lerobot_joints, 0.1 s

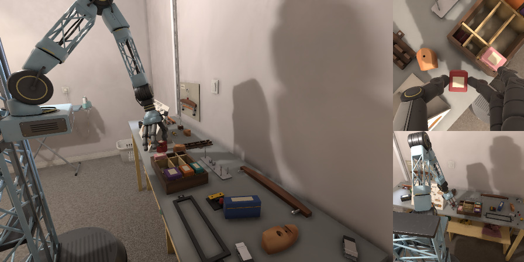R joints -16 35 -17 133 122 -6 27, 571 -65 102, 17 -25 -95, -84 -55 -1, 39, tips 0 -32 176, 30 95 176, 0 30 178, -30 96 176. Torso joints 596. Camera 251 -1014 463, 48 83 -30, 86 -51 -2
{"j1.pos": -15.7, "j2.pos": 35.5, "j3.pos": -17.0, "j4.pos": 132.8, "j5.pos": 121.8, "j6.pos": -6.2, "j7.pos": 27.1, "grip.pos": 25, "thumb_x.pos": 0.0, "thumb_y.pos": -32.4, "thumb_z.pos": 175.7, "index_x.pos": 30.3, "index_y.pos": 94.9, "index_z.pos": 175.9, "middle_x.pos": 0.0, "middle_y.pos": 29.6, "middle_z.pos": 177.8, "ring_x.pos": -30.3, "ring_y.pos": 95.6, "ring_z.pos": 175.9, "t1.pos": 596.1}

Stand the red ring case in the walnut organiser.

{"j1.pos": -14.9, "j2.pos": 33.2, "j3.pos": -18.8, "j4.pos": 134.6, "j5.pos": 117.1, "j6.pos": -2.0, "j7.pos": 23.7, "grip.pos": 16, "thumb_x.pos": 0.0, "thumb_y.pos": -27.8, "thumb_z.pos": 174.7, "index_x.pos": 30.3, "index_y.pos": 99.1, "index_z.pos": 173.9, "middle_x.pos": 0.0, "middle_y.pos": 23.1, "middle_z.pos": 175.8, "ring_x.pos": -30.3, "ring_y.pos": 99.1, "ring_z.pos": 173.8, "t1.pos": 596.1}
